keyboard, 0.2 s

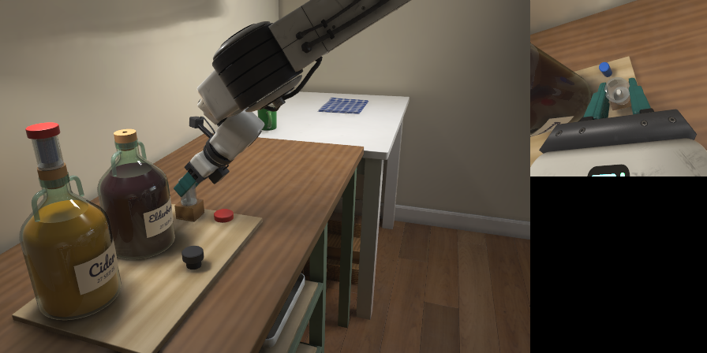R -197 414 957, -63 71 32, 45 0 89, 37. Base. Camera 506, -1 38 92, 100 3 0

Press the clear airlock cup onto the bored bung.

> r9 x14
